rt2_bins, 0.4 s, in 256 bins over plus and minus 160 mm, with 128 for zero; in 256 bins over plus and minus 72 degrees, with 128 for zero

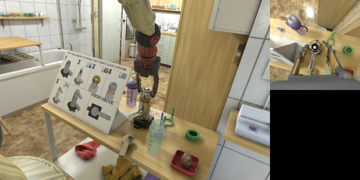R 582 263 177, 32 29 -90, 65 -76 -1, 53. Camera 141 -274 503, 52 74 -43, 84 -54 8

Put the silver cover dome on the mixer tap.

0 127 128 127 128 128 128 172
